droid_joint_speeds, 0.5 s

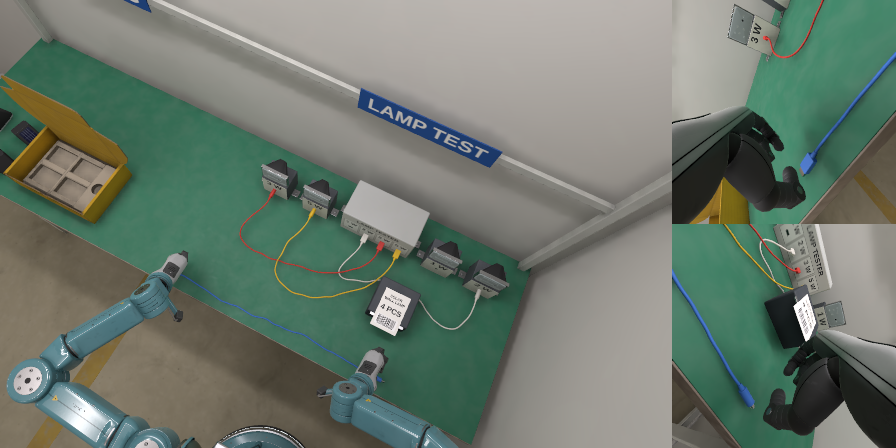R joints 143 23 -118 125 70 -87 88, 534 -142 61, 3 -43 -90, 100 8 0, 12, tips 18 28 107, 18 67 108, 7 44 74. L joints 110 94 -88 123 51 -70 27, 518 506 42, -1 43 -90, -100 -1 1, 15, tips 17 -26 106, 17 -68 107, 6 -43 74. Torso joints 87. Base. Camera 406 10 1289, 34 11 -93, 45 -89 6

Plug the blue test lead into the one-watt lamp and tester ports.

[-0.07, -0.03, -0.05, 0.04, -0.03, -0.06, 0.19, 0.88, 0.000, 0.000, 0.000, 0.000, 0.000, 0.000, 0.000, 0.000, 0.000, -0.01, -0.01, -0.01, -0.01, -0.01, 0.00, 0.01, 0.84, 0.000, 0.000, 0.000, 0.000, 0.000, 0.000, 0.000, 0.000, 0.000, 0.001, 0.000, 0.000, 0.000]
